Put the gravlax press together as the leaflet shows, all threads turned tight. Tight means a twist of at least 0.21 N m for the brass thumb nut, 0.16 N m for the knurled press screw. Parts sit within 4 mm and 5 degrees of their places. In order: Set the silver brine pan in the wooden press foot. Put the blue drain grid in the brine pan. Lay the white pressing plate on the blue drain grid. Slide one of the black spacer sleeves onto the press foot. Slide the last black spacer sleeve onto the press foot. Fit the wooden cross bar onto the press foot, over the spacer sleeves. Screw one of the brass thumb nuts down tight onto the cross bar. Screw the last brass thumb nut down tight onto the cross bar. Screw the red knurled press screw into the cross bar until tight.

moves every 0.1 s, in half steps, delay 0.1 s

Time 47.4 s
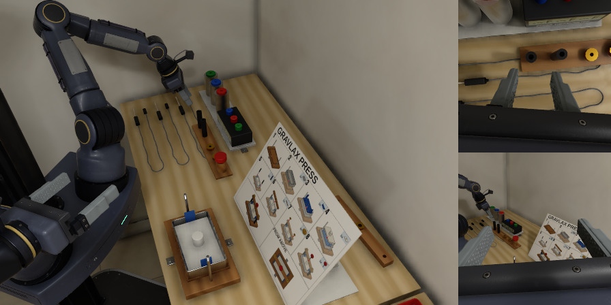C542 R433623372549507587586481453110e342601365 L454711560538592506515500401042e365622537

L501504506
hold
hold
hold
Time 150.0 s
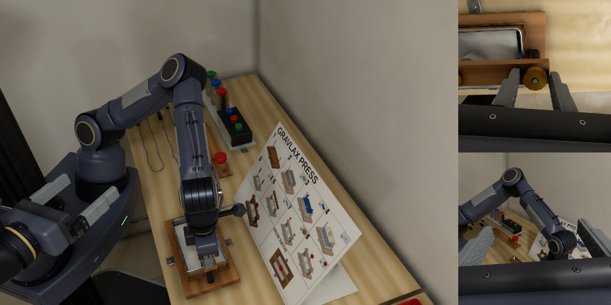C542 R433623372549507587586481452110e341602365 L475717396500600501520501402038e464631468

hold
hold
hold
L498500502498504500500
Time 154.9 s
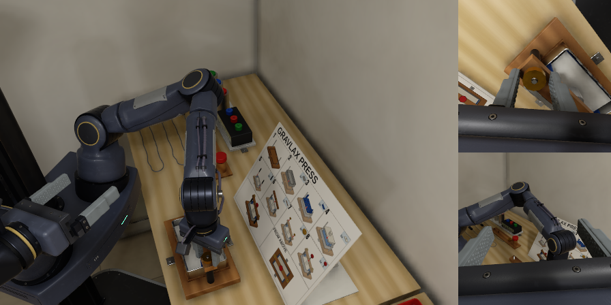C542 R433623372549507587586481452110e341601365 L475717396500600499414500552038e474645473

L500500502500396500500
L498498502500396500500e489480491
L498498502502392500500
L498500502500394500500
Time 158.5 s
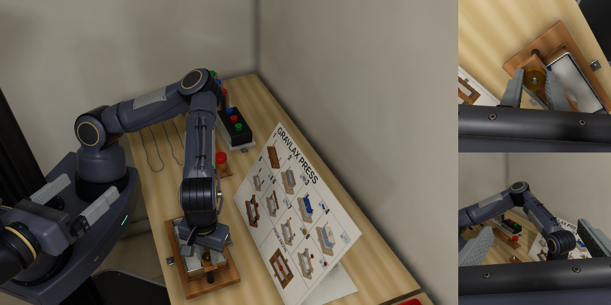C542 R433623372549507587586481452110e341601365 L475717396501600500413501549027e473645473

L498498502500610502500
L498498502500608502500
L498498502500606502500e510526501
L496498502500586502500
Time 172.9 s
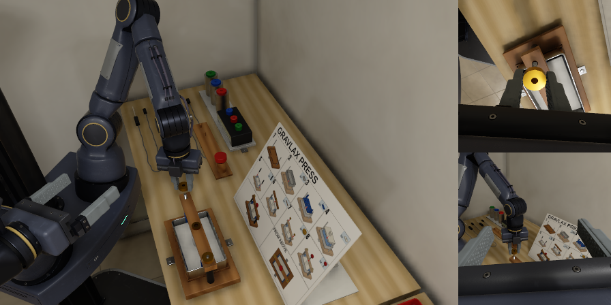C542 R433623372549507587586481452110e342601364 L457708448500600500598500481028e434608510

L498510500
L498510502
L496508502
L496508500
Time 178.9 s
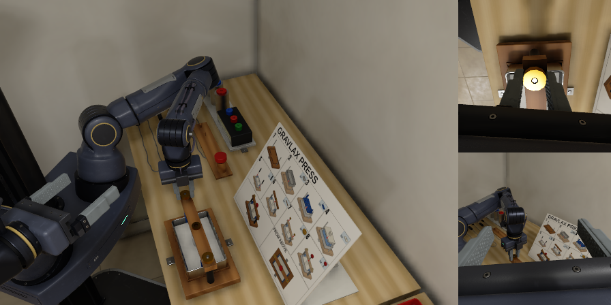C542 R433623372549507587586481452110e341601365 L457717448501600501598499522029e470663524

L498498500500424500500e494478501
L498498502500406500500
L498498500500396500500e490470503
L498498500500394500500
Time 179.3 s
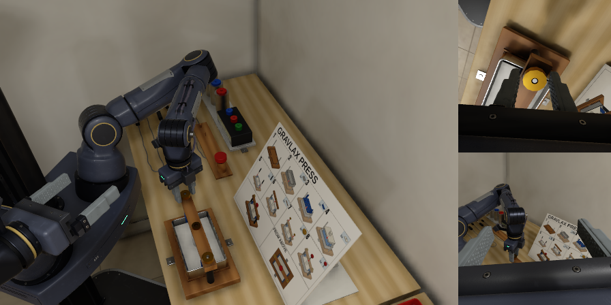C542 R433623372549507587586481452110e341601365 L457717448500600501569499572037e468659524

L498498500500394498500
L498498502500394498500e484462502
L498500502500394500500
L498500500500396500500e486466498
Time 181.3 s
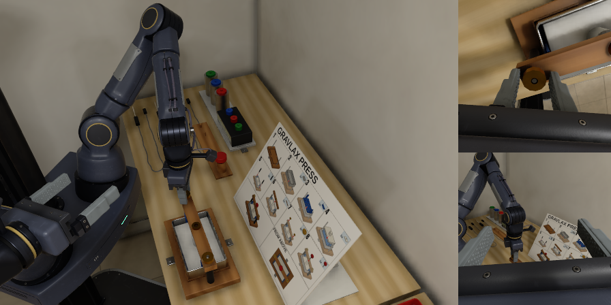C542 R433623372549507587586481452110e342601364 L457717448500600499500499400037e447619515

L498498502500394500500e482480482
L498498502500398500500
L498498502500414500500
L498498500500436500500
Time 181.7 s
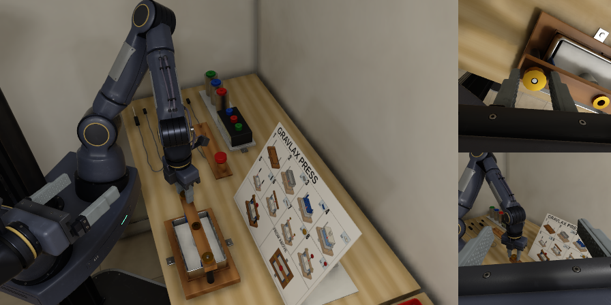C542 R433623372549507587586481452110e342601364 L457717448500600500568500427037e443614511

L498500500500464500500
L498500502500486500500
hold
L498498502500500500483
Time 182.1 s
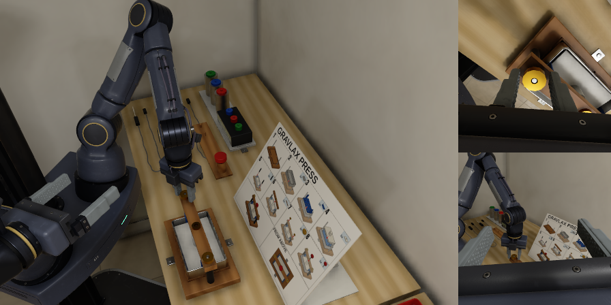C542 R433623372549507587586481452110e342601364 L457717448500600500583500445037e442612509

L498498500
hold
hold
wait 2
L498500500500504498500
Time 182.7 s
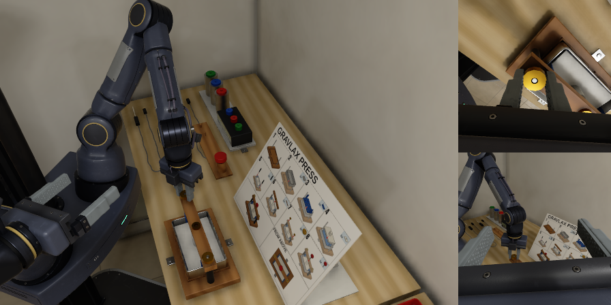C542 R433623372549507587586481452110e342601364 L457716448500600500583500444027e442612509

L498500500500524498492e507508507
L498500500500550500500
L498500500500576500500
L498500500500596500500e518520516
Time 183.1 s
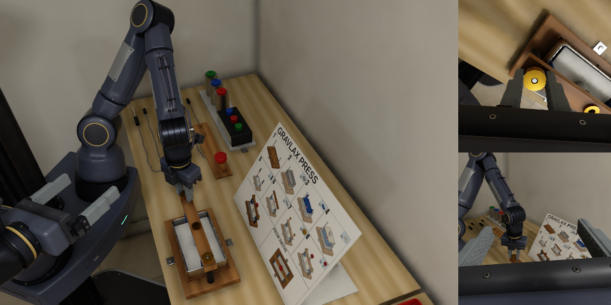C542 R433623372549507587586481452110e342601364 L457717448500600500572500431027e443613510

L498500500500604500500
L498500500498606500500
L498500500498606500500e523528522
L498500500500606500500
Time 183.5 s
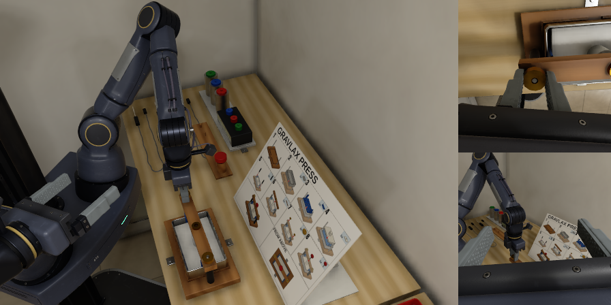C542 R433623372549507587586481452110e342601365 L457717448500600500516500401027e446617514

L498500500500608500500e527534521
L498500500500606500500
L498500500500606502500e524536519
L498500500500606502500
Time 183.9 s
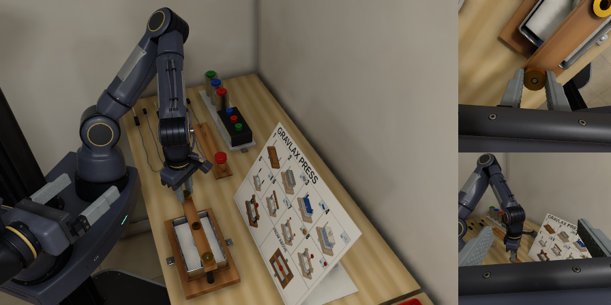C542 R433623372549507587586481452110e342601364 L457717448500600500442500418027e451624518

L498500500500606502500e526540517
L498500500498608502500
L498500500500606502500e528544515
L498500500500606500500
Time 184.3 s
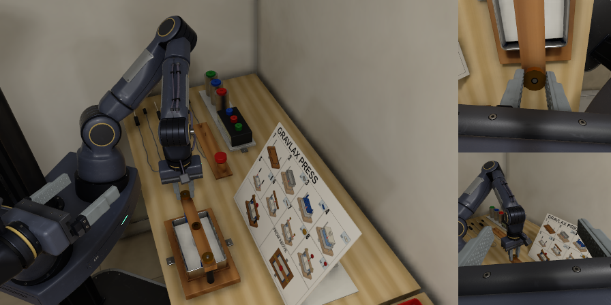C542 R433623372549507587586481452110e342601364 L457717448500600500400500492027e456632521

L498500500500604502500e525544509
L498500500500608502500
L498500500500608500500e521544508
L498500500500608500500
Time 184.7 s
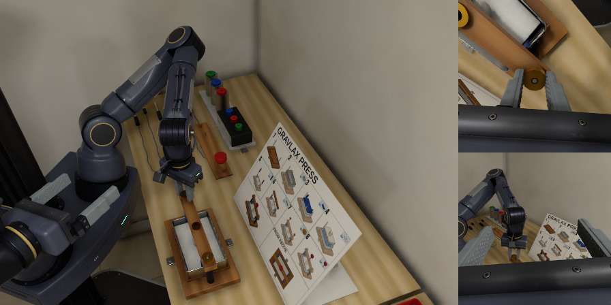C542 R433623372550507587586481452110e342601364 L457717448500600500417500556027e461640524

L498500500500606502500e520542502
L498500500500606502500
L498500500500606502500e518542502
L498500500500604500500
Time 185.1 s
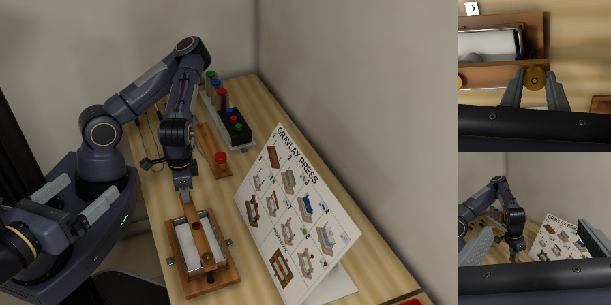C542 R433623372549507587586481452110e342601365 L457717448500600500492500600027e465649525

L498500500500604500500e514538502
L498500500500606500500
L498500500500608500500e514540498
L498500500500604500500
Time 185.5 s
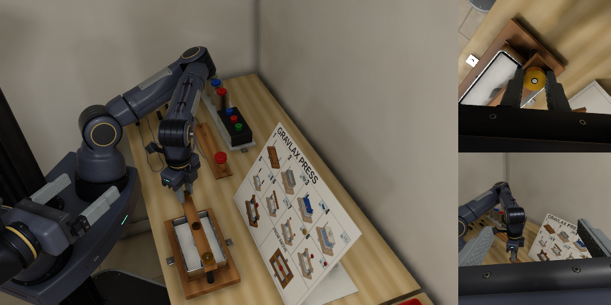C542 R433623372550507587586481452110e342601364 L457717448500600501563499578027e468657525

L498500500500586500500
L498500500500566500500e508526497
L498500500500538502500
hold
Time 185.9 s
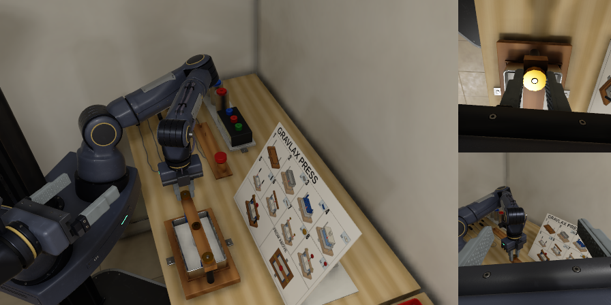C542 R433623372549507587586481452110e341601364 L457717448501600500597499524027e470663524

hold
hold
L498500500500500500511
L498500500500496500500
L498500500500476500500
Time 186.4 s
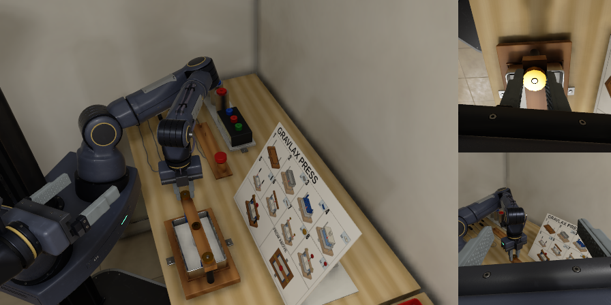C542 R433623372549507587586481452110e342601364 L457717448501600500598499519027e470664524

L498500500500450500500
L498500500500424500500e494480503
L498498502500406500500
L498498502500396500500
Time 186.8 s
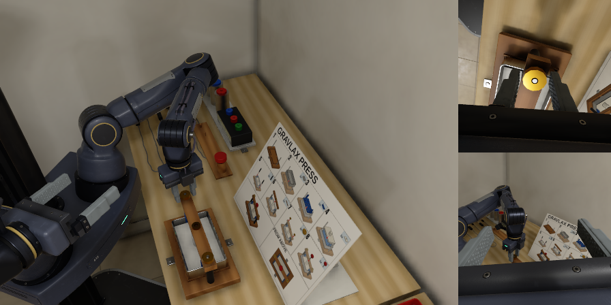C542 R433623372550507587586481452110e342601364 L457717447500600500582500558038e469661524

L498498502500394500500e486462502
L498498500500394500500
L498498500500396500500e488466499
L498498500500396500500
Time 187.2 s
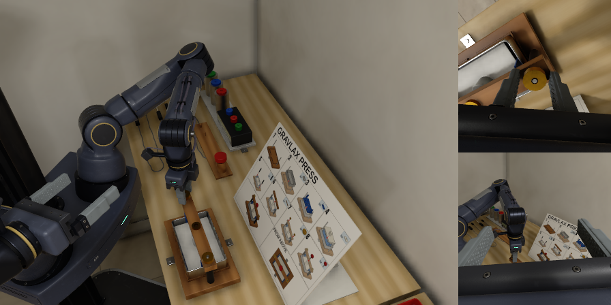C542 R433623372549507587586481452110e341601365 L457717448500600500527500596038e466653525

L498500500500392500500e484462498
L496500500500394500500e483464496
L498498500500394500500
L498498502502394500500e483462494
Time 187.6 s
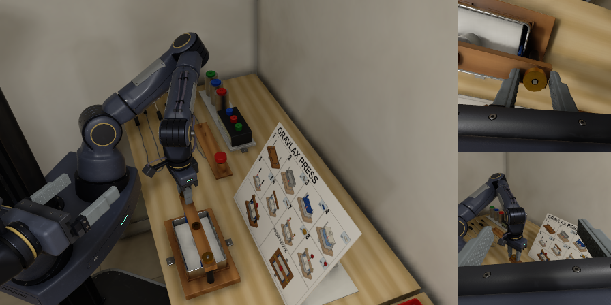C542 R433623372549507587586481452110e342601365 L457717448499600500443500582038e463645524

L498498502502396500500
L498498500500394500500e481462492
L498498500500392498500
L498500500500394500500e479464488
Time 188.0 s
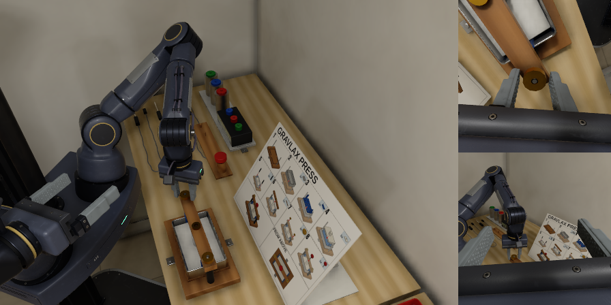C542 R433623372549507587586481452110e342601365 L457717448499600500402499519038e459636523

L498500500500394500500
L498498500500392500500e478466486
L498498502500392500500
L498500502500396500500
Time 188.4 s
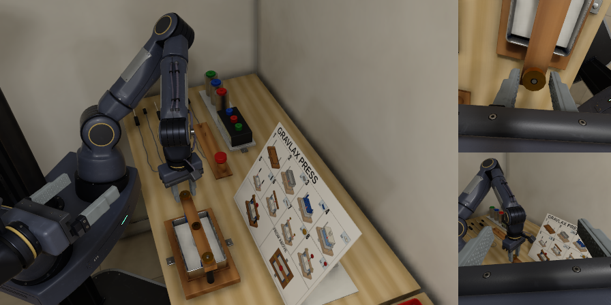C542 R433623372549507587586481452110e341601364 L457717447500600500417500444038e454628520

L498498500500394500500e478468482
L498498500500394500500
L498500500500394500500e482474482
L500498500500394498500
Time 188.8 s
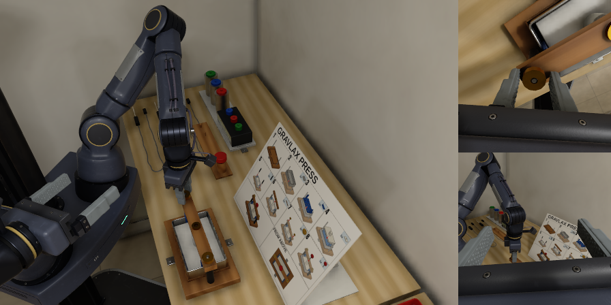C542 R433623372549507587586481452110e342601364 L457717448500600500480500402038e449621516

L498498502500394500500e480476482
L498498502500394500500
L498500502500396500500
L498498500500414500500e489486487
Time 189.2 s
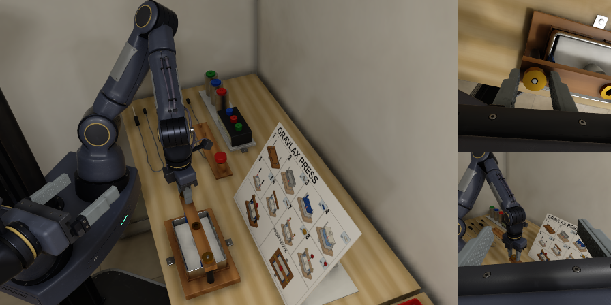C542 R433623372549507587586481452110e342601364 L457717448500600500546500411038e445615512

L498498500500436500500
L498500502500464500500
hold
L498498502500498500500
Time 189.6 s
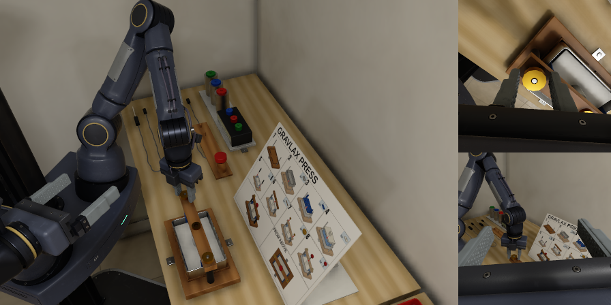C542 R433623372549507587586481452110e342601364 L457717448500600500582500443038e443613510

L498498500500500500482
hold
hold
hold
hold
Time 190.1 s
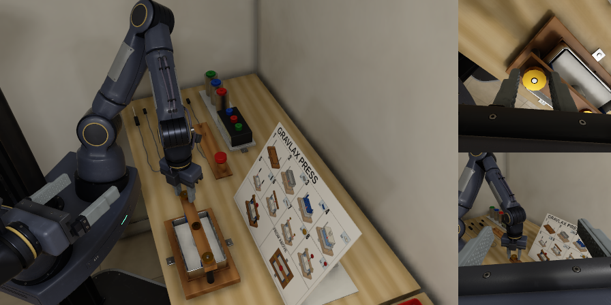C542 R433623372549507587586481452110e342601364 L457717447500600500583500444034e443613510

hold
L498498502500504498500
L498498502500524498500
L498498502500548500490
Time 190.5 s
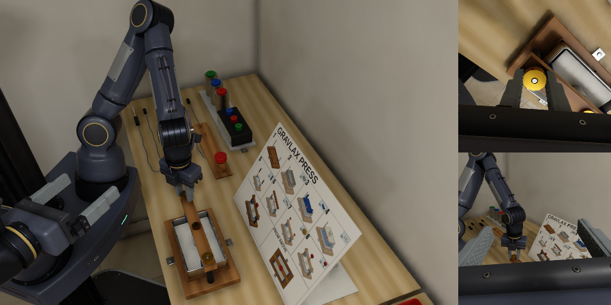C542 R433623372549507587586481452110e342601364 L457717448501600500581500441028e443613510

L498500502500574500500e514518515
L498500500500594500500
L498500500500606500500
L498500500500606500500e522526520
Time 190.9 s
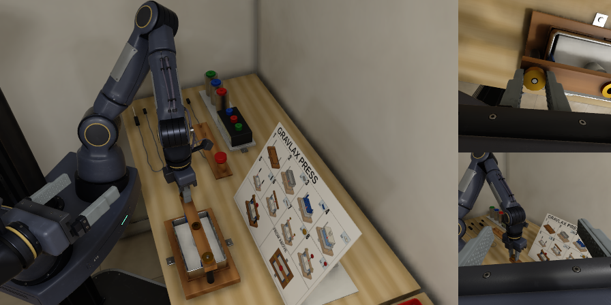C542 R433623372549507587586481452110e342601364 L457717448500600500535500406027e445616512

L498500500500604500500
L498500500500606500500e525530521
L498500500500608500500
L498500500500608502500e526534519
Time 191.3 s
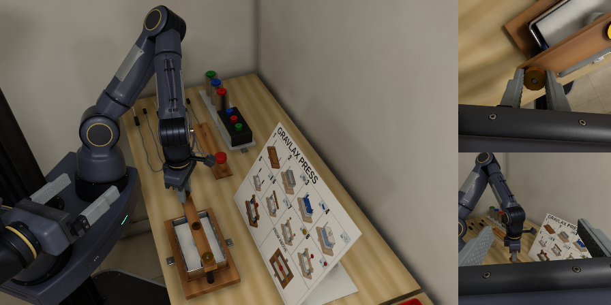C542 R433623372549507587586481452110e342601364 L457717448501600500459500409027e449621516

L498500500500606502500
L498500500500606500500e526540519
L498500500498608500500
L498500500500608502500
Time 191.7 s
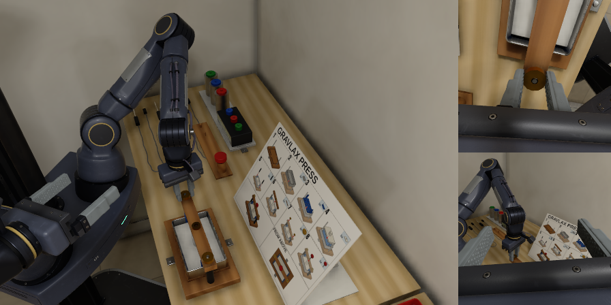C542 R433623372549507587586481452110e342601365 L457717448500600500411500455027e454628520

L498500500500606502500e526542513
L498500500500606502500
L498500500500606502500e525546511
L498500500500606502500
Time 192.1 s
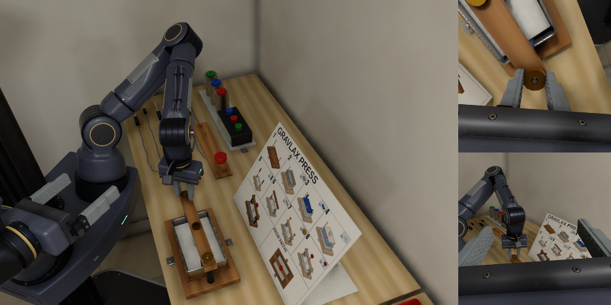C542 R433623372549507587586481452110e342601364 L457717448500600500409500540027e459636523

L498500500500604502500e521542506
L498500500500608502500
L498500500500608502500e521544504
L498500500500606500500
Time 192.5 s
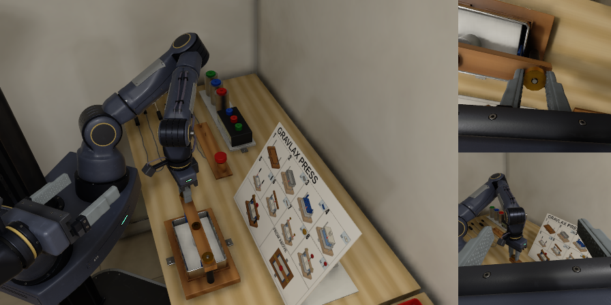C542 R433623372549507587586481452110e342601364 L457717448500600500463500593027e463645524

L498500500500608500500e518542500
L498500500500608500500
L498500500500606500500e516542498
L498500500500606500500
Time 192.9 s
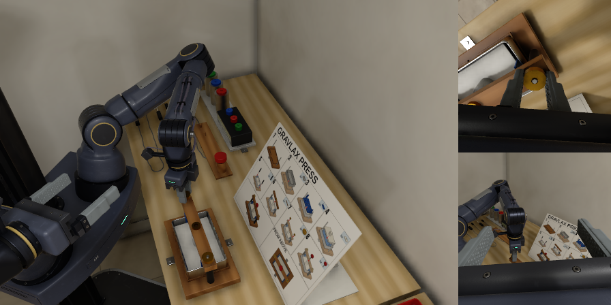C542 R433623372550507587586481452110e342601364 L457717448500600500539500592027e466653525

L498500500500606500500e512536497
L498500500500602500500
L498500500500588500500e510530497
L498498500500564500500
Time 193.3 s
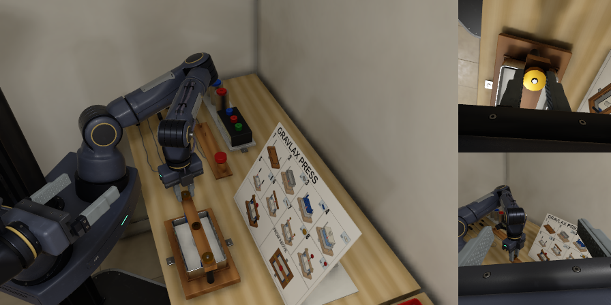C542 R433623372549507587586481452110e341601365 L457717448500600500591499541027e469661525

L498498500500538500500
hold
hold
hold
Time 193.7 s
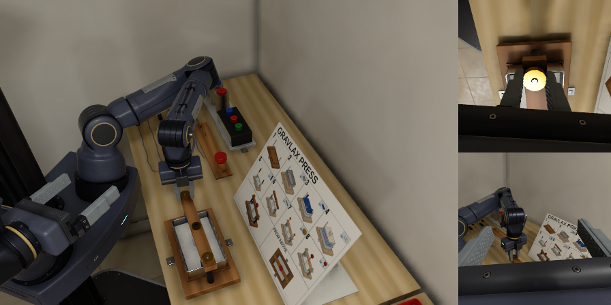C542 R433623372549507587586481452110e342601365 L457717448501600500598499519027e470664524

L498498500500500500511
L498498500500496500500
L498498500500476500500
L498500502500452500500e496490500
L498500502500424500500
L498498502500406500500e490470501
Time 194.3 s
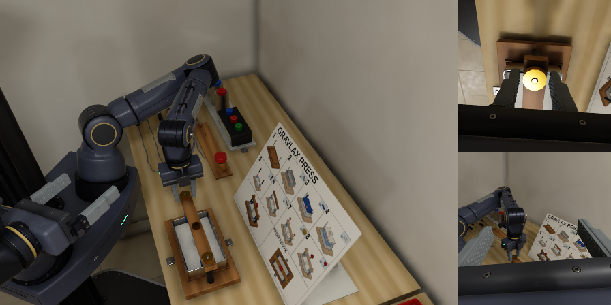C542 R433623372549507587586481452110e342601365 L457717448500600500593499536038e469662524

L498498500500396500500
L498500500500394500500e490468499
L498500500500394500500
L498498500500392500500e488466499
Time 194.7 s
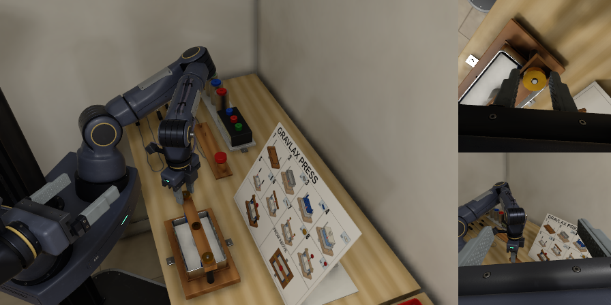C542 R433623372549507587586481452110e341601365 L457717448500600500555500584038e467655525

L498498500500394500500
L498498500500394500500e484462498
L498498502500394500500
L498498502500392500500e481462496
